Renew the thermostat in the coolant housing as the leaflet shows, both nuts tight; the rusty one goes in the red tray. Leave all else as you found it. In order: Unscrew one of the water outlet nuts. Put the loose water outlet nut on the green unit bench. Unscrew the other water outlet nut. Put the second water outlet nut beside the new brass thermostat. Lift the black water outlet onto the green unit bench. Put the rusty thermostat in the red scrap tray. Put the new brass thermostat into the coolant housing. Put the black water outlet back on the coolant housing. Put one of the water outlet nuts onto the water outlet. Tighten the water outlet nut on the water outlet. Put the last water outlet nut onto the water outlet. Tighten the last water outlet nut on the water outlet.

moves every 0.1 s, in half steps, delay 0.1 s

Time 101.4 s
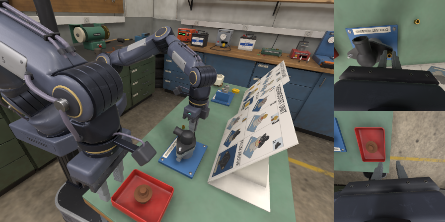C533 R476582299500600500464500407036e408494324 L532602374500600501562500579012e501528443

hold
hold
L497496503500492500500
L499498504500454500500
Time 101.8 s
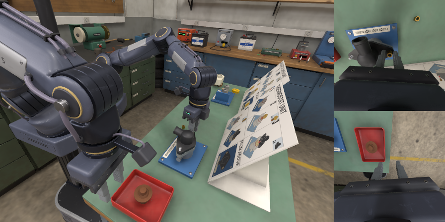C533 R476582299500600500464500407036e408494324 L533602373500600500566500575021e501528443

L499498502500412500500
L499498502500390500500
L499498502500384500500e492490493
L499498504500384500500
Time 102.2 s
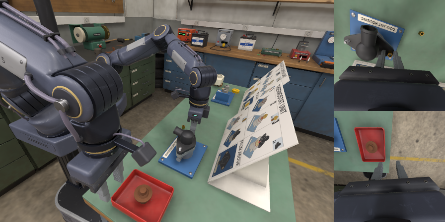C533 R476582299500600500464500407036e408494324 L533602373500600500519500598021e499526442

L497498501500384500500
L497498501500384500500
L499498502500384500500
L499498502500382500500
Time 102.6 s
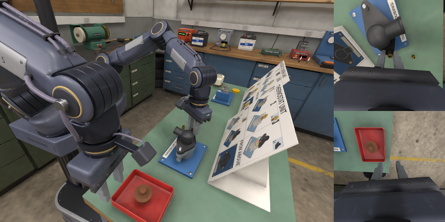C533 R476582299500600500464500407036e408494324 L532602373500600500440500580021e497522440

L499498502500382500500
L499500504500386500500
L499498502500386500500
L499498502500384500500e489492485
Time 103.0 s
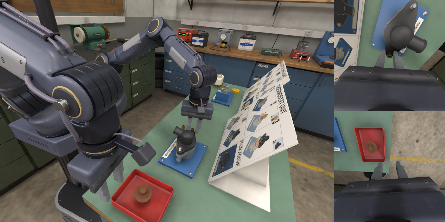C533 R476582299500600500464500407036e408494324 L533602373500600500400500509021e494519437

L497498501500384500500
L497500503500382500500
L497498501500386500500
L499498502500384500500
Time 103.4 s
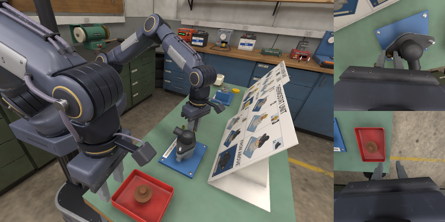C533 R476582299500600500464500407036e408494324 L532602373500600500427500432021e490516434

L499498502500382500500
L499498502500384500500
L499498504500392500500
L499498504500430500500
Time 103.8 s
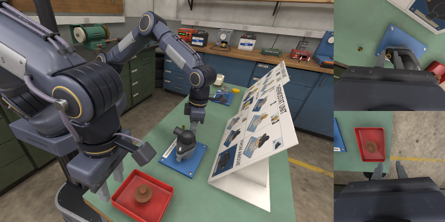C533 R476582299500600500464500407036e408494324 L532602373500600500491500400021e486514430

L499498504500472500500
hold
L499500502500500500479
hold
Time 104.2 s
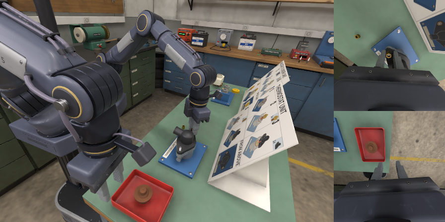C533 R476582299500600500464500407036e408494324 L533602373500600500532500405021e485513428

hold
hold
hold
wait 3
L498498499498548499500
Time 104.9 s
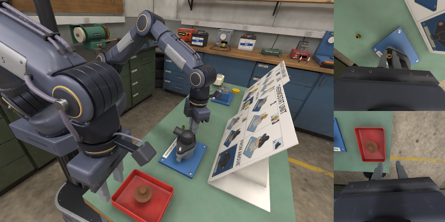C533 R476582299500600500464500407036e408494324 L532602374499600501532501405012e485513428

L498498499498594499500e522510521
L498498499498616499500
L498498499498618499500
L498498499498618499500
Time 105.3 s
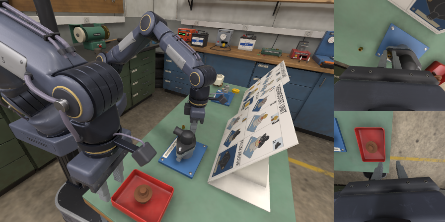C533 R476582299500600500464500407036e408494324 L532602374500600501480500402012e488514431

L498498499500618500500
L500498500500618500500
L500498500499618502500
L500498500499616502500
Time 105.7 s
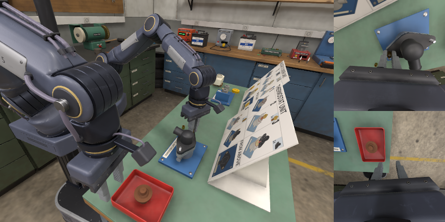C533 R476582299500600500464500407036e408494324 L532602374500600500414500450012e491517435

L500498500498616499500
L500498500498616499500
L500498500498616499500
L500498500498618499500e519522516
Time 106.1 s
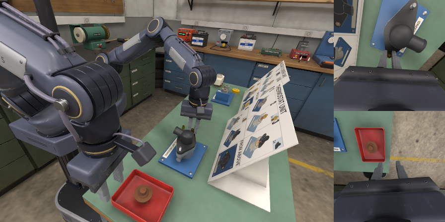C533 R476582299500600500464500407036e408494324 L532602373500600500404500529012e494520438

L500498500498618499500
L500498500500618500500
L500498500500618500500
L501498498498616499500
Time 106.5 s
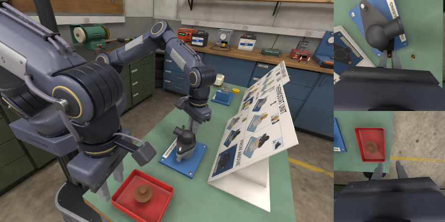C533 R476582299500600500464500407036e408494324 L532602374500600501458500591012e498523441

L501498498497618501500
L501498498499616502500
L501498498498610499510e514524508
L501498498498570499509
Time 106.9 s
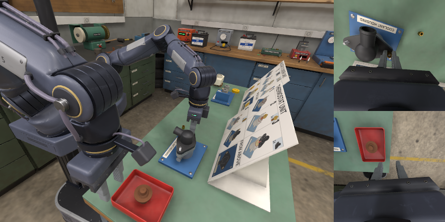C533 R476582299500600500464500407036e408494324 L532602374499600501540500592012e500527443

hold
hold
hold
hold
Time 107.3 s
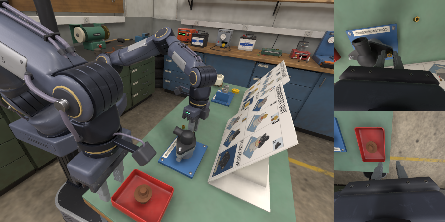C533 R476582299500600500464500407036e408494324 L533602373500600500566500575021e501529444

L499498504500492500500
L499498504500456500500
L499500502500416500500
L497498501500394500500
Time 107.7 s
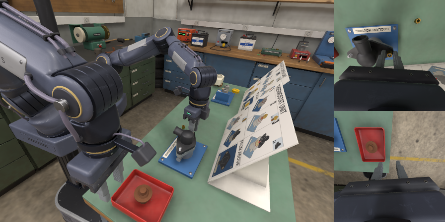C533 R476582299500600500464500407036e407494324 L533602373500600500556500583021e501528443

L497498501500388500500
L499498502500388500500
L499498502500388500500e493490491
L499498502500386500500
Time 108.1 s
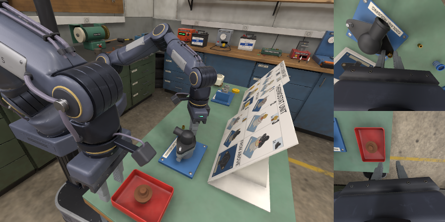C533 R476582299500600500464500407036e408494324 L532602373499600500482500598021e498524441

L497498503500388500500
L497498501501390498500
L499498502501388498500
L499498502500386500500
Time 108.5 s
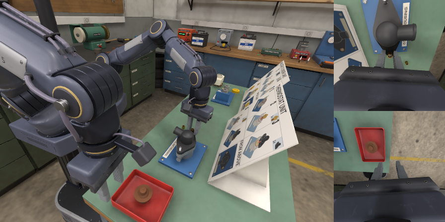C533 R476582299500600500464500407036e408494324 L533602373500600500417500555021e496521439

L499498504500390500500
L499498502500388500500
L497498501500388500500
L499498502498388499500e490492487
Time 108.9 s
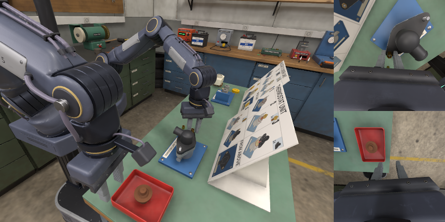C533 R476582299500600500464500407036e408494324 L533602373500600500402500478021e492518436

L497498501498388499500
L499500504500388500500
L499498502500388500500
L499498502500388500500
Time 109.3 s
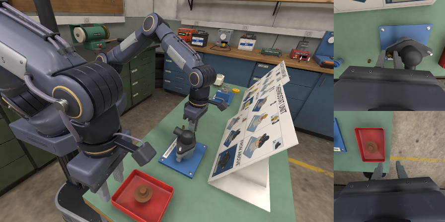C533 R476582299500600500464500407036e408494324 L532602373500600500449500414021e489515433

L497498501500388500500
L497498503500388500500
L499498504500388500500
L499498502500388500500
